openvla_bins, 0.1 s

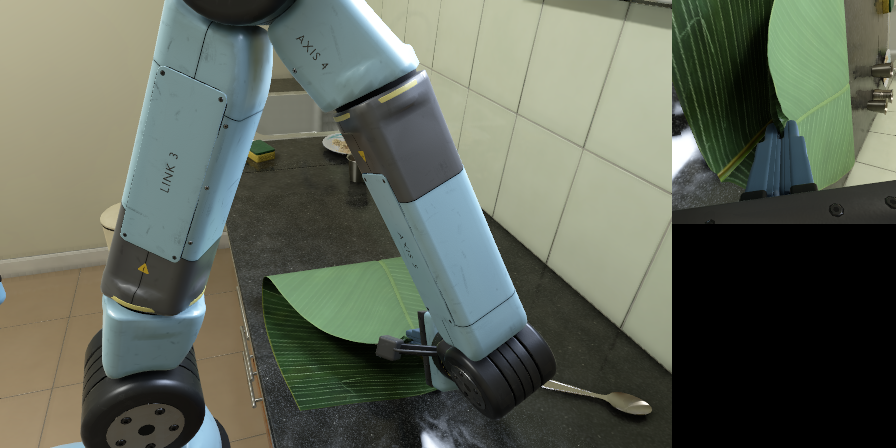R 121 169 704, -20 12 97, -11 -99 10, 4. Camera 1483, 4 -86 -52

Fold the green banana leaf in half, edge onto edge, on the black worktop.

128 137 132 125 128 128 17
